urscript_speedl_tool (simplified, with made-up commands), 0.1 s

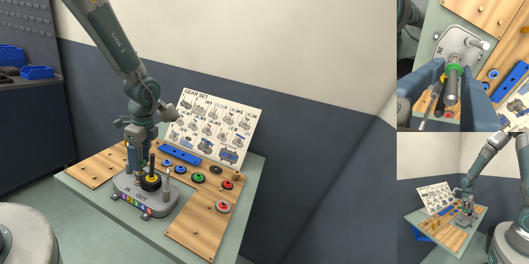R -127 391 510, 2 100 8, 30 -8 95, 38. Base. Camera 503, 7 45 89, 99 -16 0

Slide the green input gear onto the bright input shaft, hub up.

speedl(in_tool([0.002, -0.009, 0.067, 0.00, 0.00, 0.00]), a=5)
rq_move(178)
set_base([0.000, 0.000, 0.00])
